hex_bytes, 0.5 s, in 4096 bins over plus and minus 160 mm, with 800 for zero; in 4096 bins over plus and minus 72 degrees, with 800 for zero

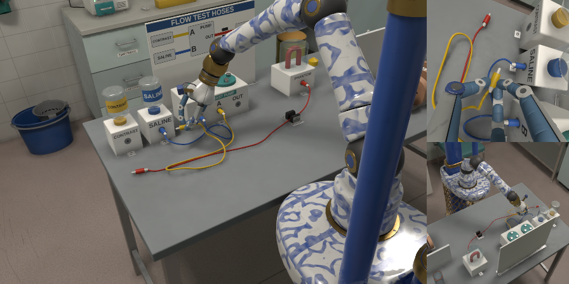R -123 633 1027, -49 87 -10, -20 1 98, 6, tips 0 -22 145, 7 1 147, -3 2 145. Base. Camera 720, -4 57 82, 100 6 0

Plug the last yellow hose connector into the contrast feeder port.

BF0670AFA6FE7F59C7BB78008487BA7B97D37798417D9786800800800
